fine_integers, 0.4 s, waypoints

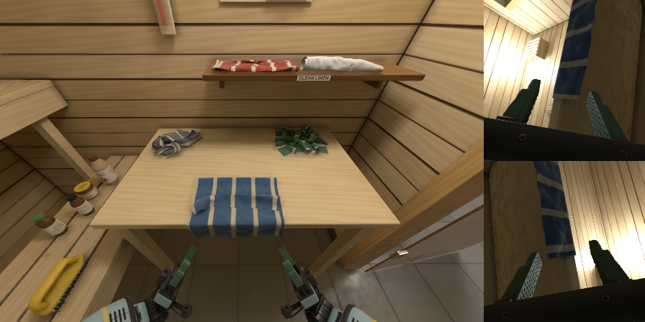R 386 -131 710, 55 54 64, -77 2 64, 65. L 387 161 712, 54 -54 65, 77 0 -64, 63. Base. Head 0 42. Camera 215 0 1263, 74 0 -67, 0 -100 0
38643,-13149,71043,1037,9876,16324,6468,38690,16115,71186,-1014,9797,-16531,6289,0,0,0,-16,7323

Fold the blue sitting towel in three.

41735,-12299,71630,1049,9890,16322,6468,42324,14970,71761,-930,9935,-16557,6289,7,1,0,-36,7321
